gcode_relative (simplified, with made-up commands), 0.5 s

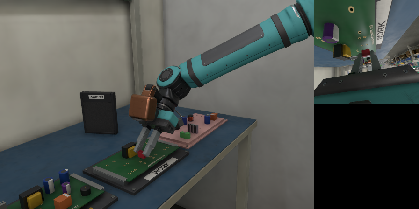R 724 175 60, 20 69 -70, -96 27 0, 22. Camera 420 795 391, 36 -89 -28, -93 -37 -4

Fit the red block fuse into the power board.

G91 G1 X-0.9 Y-1.2 Z-5.7 A-0.5 B0.2 C0.0 S15.8
